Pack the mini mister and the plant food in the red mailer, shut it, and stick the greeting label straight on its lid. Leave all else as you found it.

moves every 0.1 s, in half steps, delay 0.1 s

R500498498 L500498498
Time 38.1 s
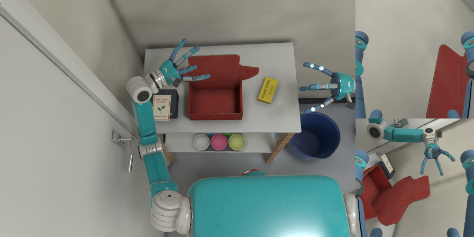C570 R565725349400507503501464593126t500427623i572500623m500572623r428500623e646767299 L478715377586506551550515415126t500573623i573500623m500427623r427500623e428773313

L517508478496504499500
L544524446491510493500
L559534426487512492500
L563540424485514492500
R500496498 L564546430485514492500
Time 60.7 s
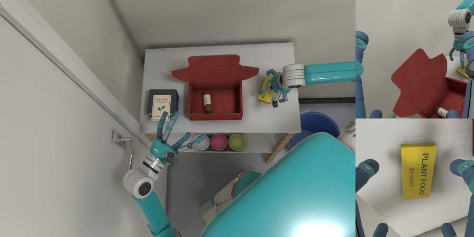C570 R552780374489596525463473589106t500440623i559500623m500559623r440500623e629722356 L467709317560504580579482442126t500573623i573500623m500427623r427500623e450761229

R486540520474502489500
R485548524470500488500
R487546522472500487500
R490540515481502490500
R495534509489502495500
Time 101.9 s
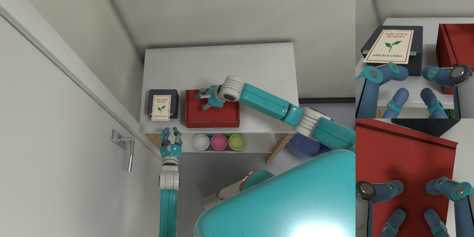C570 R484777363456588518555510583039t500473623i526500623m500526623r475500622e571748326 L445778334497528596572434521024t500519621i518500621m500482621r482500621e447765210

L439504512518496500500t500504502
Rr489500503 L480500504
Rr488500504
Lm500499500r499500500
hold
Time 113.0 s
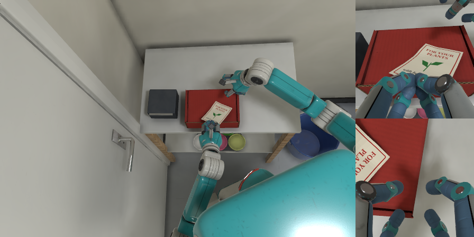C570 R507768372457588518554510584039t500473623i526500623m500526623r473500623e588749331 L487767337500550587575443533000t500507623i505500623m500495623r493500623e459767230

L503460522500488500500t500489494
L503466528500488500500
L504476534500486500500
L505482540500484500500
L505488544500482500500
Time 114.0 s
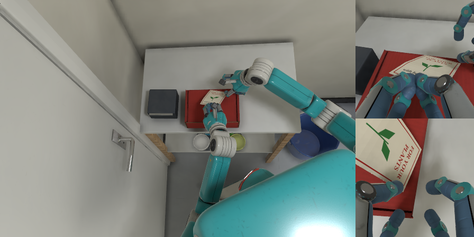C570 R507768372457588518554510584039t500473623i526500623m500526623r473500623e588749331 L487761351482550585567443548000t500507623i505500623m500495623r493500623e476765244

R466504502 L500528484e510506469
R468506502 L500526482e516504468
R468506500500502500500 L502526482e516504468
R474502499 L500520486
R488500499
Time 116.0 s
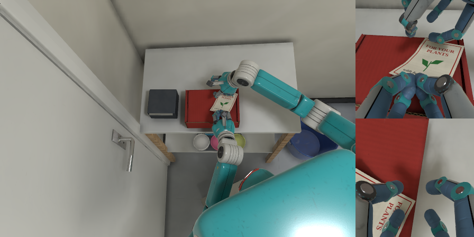C570 R496770373457588518555510583039t500473623i526500623m500526623r473500623e579746332 L496771348487550586569442543000t500507623i505500623m500495623r493500623e479766237

L496494499499496508500e491500507
L490492497498490516500
L485492496499486520500e492498515
L485494496499486520500e482498520
L486494498499488520500e486496520
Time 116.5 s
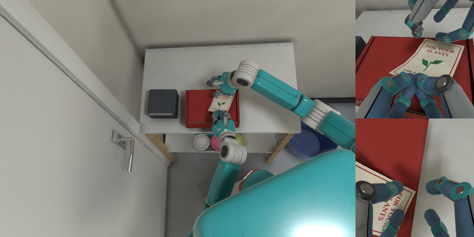C570 R496770373457588518555510583039t500473623i526500623m500526623r473500623e579746332 L494770347477549584572450548000t500507623i505500623m500495623r493500623e478766239

L486492498498488518500e490494519
L486492498496488519500e495494521
R500498498 L486496498495488521500e489494526
R490496499 L486496500495488521500e484492530
R480496502 L484494500494490519500e487492528
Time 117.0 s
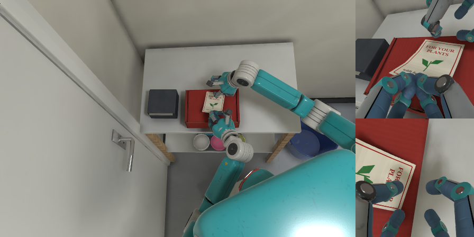C570 R496770373457588518555510583039t500473623i526500623m500526623r473500623e579746332 L490769347459545579574465558000t500507623i505500623m500495623r493500623e475765245

R476494501 L484496500492490519500e487492528
R480494500 L486496498494490517500e486490530
R488496499 L492496499497492510500e488492520
R496498499 L496496499
hold
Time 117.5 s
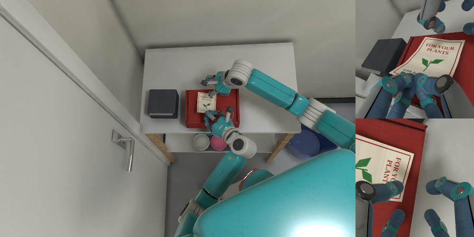C570 R491770374457589518555510583039t500473623i526500623m500526623r473500623e575744332 L485769347445542573572479566000t500507623i505500623m500495623r493500623e471762252

hold
L502498500
hold
R502496500
hold
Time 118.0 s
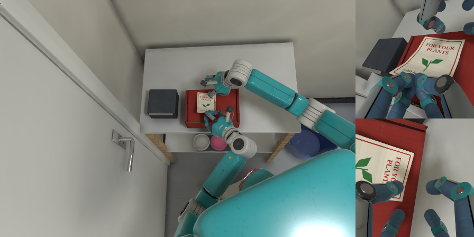C570 R491770374457588518555510583039t500473623i526500623m500526623r473500623e575744332 L485769347445542572572480566000t500507623i505500623m500495623r493500623e471762252

R500496500
hold
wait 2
R478504501 L500498500500500502500
R456510503 L500498502500498504500
R448510504 L498498502500498504500
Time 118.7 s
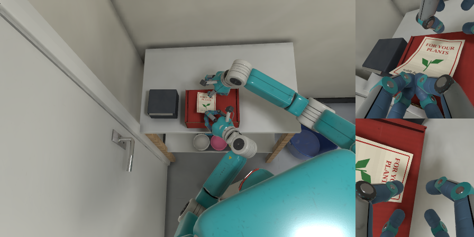C570 R489770374457588518555510583039t500473623i526500623m500526623r473500623e573743332 L486769347445542572572480566000t500507623i505500623m500495623r493500623e471762252

R454512504 L498498502500498502500e491496511
R470514502500498502500 L500498500500498502500e489496511
R486516500
R494516499
R496516497
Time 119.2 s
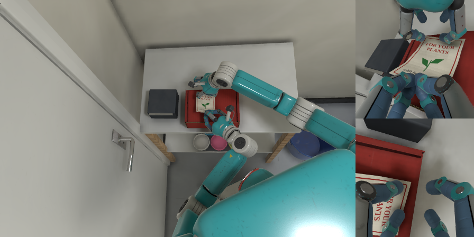C570 R479775375456588517554510584039t500473623i526500623m500526623r473500623e565740332 L485769347443540571571481568000t500507623i505500623m500495623r493500623e470761254

R499510490
R500506482 Lm500515490
R499504476r495500502
R499502476r493500502
R500502484r491500503
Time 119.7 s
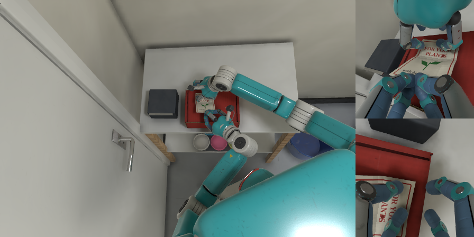C570 R478777372456588517554510584039t500473623i526500623m500526623r479500621e565741330 L485769347443540571571481568000t500507623i505500623m500495623r493500623e470761255

Rr491500503 L500498500
Rr490500503
Rr489500503
Rr489500504 Lt500492495i489500493m500511493r511500494
Rr488500504 Lt500497498i497500498m500503498r504500498
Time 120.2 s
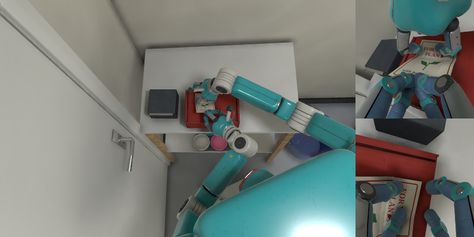C570 R478777370456588518554510584039t500473623i526500623m500526623r477500621e565742329 L485769347443540571571481568000t500507623i505500623m500494623r493500623e470761255

Rr488500504 Lt500504500i505500500m500495500r495500500
Rr487500504 Lt500511500i513500500m500488500r488500500
Rr487500504 Lr490500500
Lt500508499m500489500
Rr488500503 Lt500503500m500490501
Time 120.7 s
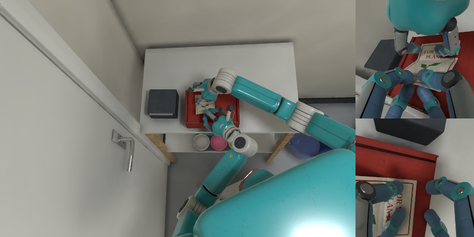C570 R478776370456588517554510584039t500473623i526500623m500526623r475500623e565742329 L485769348443541572572481567014t500516623i514500623m500489622r485500623e470761255

Rr487500503 Lm500496501
hold
Lm500501500
hold
hold
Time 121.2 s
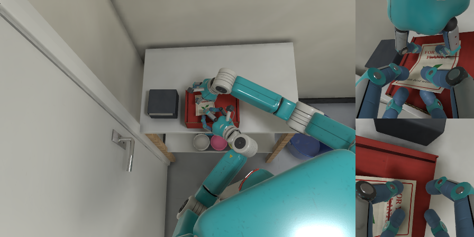C570 R478776370456588517554510584039t500473623i526500623m500526623r474500623e565742329 L485769347443540572571481567025t500519623i518500623m500481623r482500623e470761255

Lm500501500
hold
Lt500504500i504500500m500496500r496500500
L501496492501502494500r495500500
Rr487500502 L500494484502506488500i504500500e502512469
L497494478504506483500e510518452
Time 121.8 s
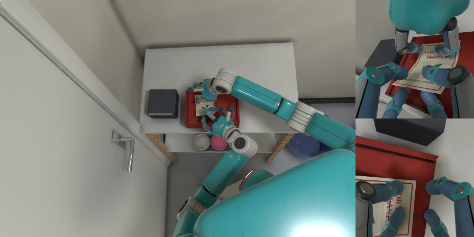C570 R478776370456588517554510584039t500473623i526500623m500526623r474500623e565742329 L485769347444541572572480567029t500522623i520500623m500479623r480500623e470762254

R504506498 L499494474505508479500e515520444
R503506492r487500503 L498492466505510473500e519520429
R502506484 L495492456506514469500e520518417
R501506478 L492492449506516467500e513516410
R501506476r486500503 L489490445506518469500t500504500i504500500m500496500r496500500e503512411
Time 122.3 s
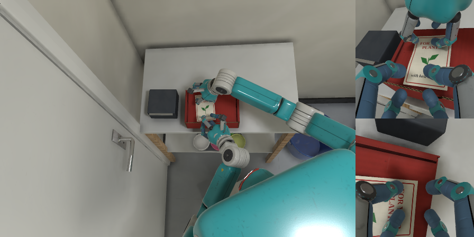C570 R478776369456588518554510584039t500473623i526500623m500526623r474500623e565743329 L485767339461548578571461559032t500523623i523500623m500477623r477500623e474767236

R501506478 L486488439507524473500t500509500i509500500m500491500r491500500e497506408
R501506480 L486486437505524477500e491502408
L491490459504516487500e493498442
R501504494 Le496498480
L500498500
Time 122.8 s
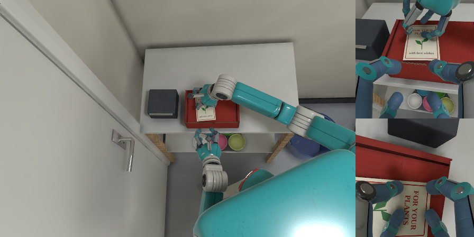C570 R478776364456588518554510584039t500473623i526500623m500526623r473500623e566745327 L482765324487550586569443543048t500531624i530500623m500469623r469500623e473768214

hold
R501506494r487500503
R494506483
R486506471
R481506464
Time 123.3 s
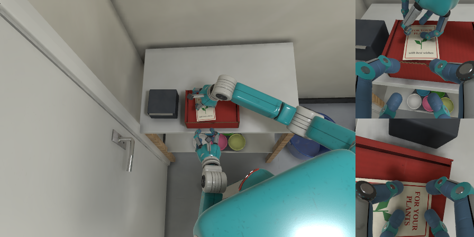C570 R477776363456588518554510584039t500473623i526500623m500526623r473500623e565745326 L482765324488550586570443543050t500532624i531500623m500468623r468500623e473768214

R481508462500502498500
R483508462r487500504
R487506461e496508486
R491506461 L500498500
R499506462
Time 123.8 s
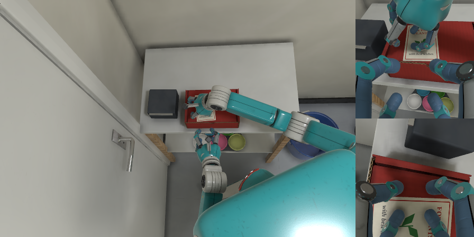C570 R472776354457588518554509584039t500473623i526500623m500526623r473500624e562746323 L482765324488550586570443543050t500532624i531500623m500468623r468500623e473768214

R514506470
R530506482
R546506494
R553506504r487500502
R542506515
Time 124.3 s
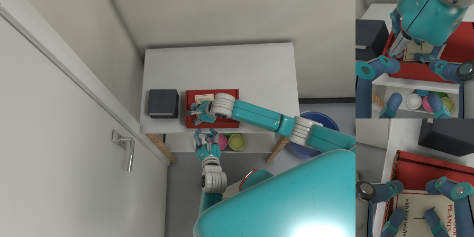C570 R477776348456588518554510583039t500473623i526500623m500526623r473500624e567750320 L482765324488550586570443543050t500532624i531500623m500468623r468500623e473768214

R530506529
R517504542
R508504551
R503506556500500500500
R501506556r490500502
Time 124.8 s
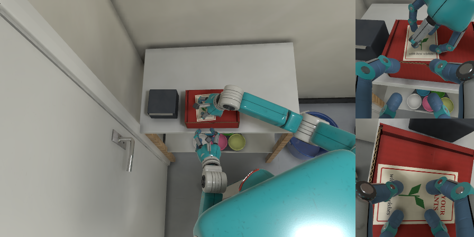C570 R483776356456588518554510583039t500473623i526500623m500526623r471500624e571750323 L482765324488550586570443543050t500532624i531500623m500468623r468500623e473768214

R501506556r491500502e498478529
R501506556
R494506549r492500502
R485506538r493500502
R470508522
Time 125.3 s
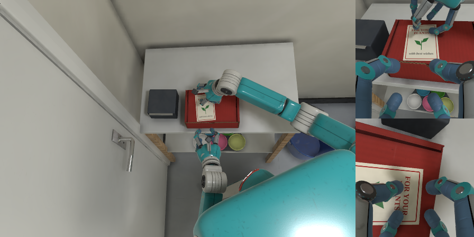C570 R482776369456588517554510583039t500473623i526500623m500526623r470500623e568744330 L482765324488550586570443543050t500532624i531500623m500468623r468500623e473768214

R457508507r494500502
R455508496r494500502
R462508485r495500502
R478506468
R495502456
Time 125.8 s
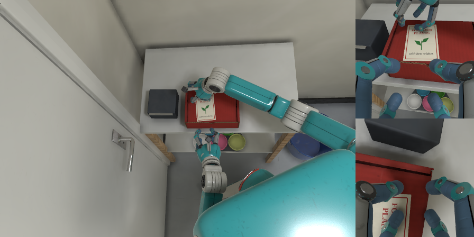C570 R472776371457588518554510584039t500473623i526500623m500526623r472500623e559738330 L482765324488550586570443543050t500532624i531500623m500468623r468500623e473768214

R509486459
R520466465t500495500i505500500m500505500r488500502
R541454477t500487500i513500500m500514500r486500499
R564452482t500486500i515500500m500515500r491500498
R585454485i511500500e564524508
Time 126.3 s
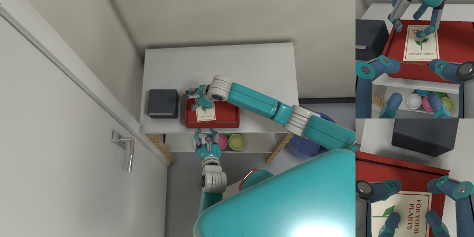C570 R476770362456588518554510583049t500468623i531500623m500530623r463500625e564743327 L482765324488550586570443543050t500532624i531500623m500468623r468500623e473768214

R597456488r499500499e572524509
R601458487e571522505
R599460488
R599458488
R593462488e567504508
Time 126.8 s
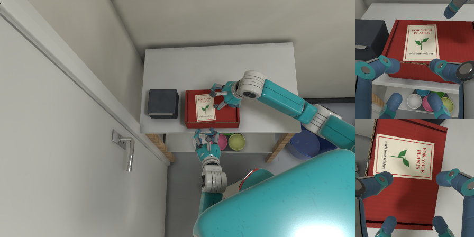C570 R501759358456588518554510583069t500459623i541500623m500541623r458500623e582750328 L482765324488550586570443543050t500532624i531500623m500468623r468500623e473768214

R558476493e546496510
R520490498
hold
hold
hold
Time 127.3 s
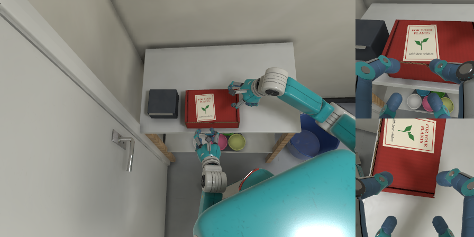C570 R514754357456588518554510583070t500459623i541500623m500542623r458500623e592750329 L482765324488550586570443543050t500532624i531500623m500468623r468500623e473768214

hold
R500498500
hold
hold
hold
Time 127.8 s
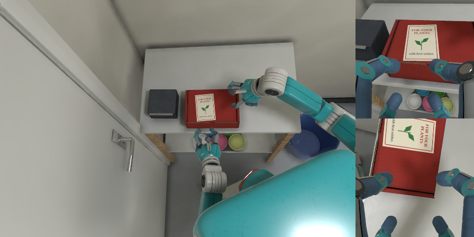C570 R514754357456588518554510583070t500459623i541500623m500542623r458500623e592750330 L482765324488550586570443543050t500532624i531500623m500468623r468500623e473768214

hold
hold
hold
hold
hold
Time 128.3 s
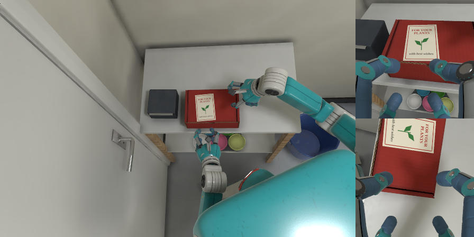C570 R514754357456588518554510583070t500459623i541500623m500542623r458500623e592750330 L482765324488550586570443543050t500532624i531500623m500468623r468500623e473768214

done
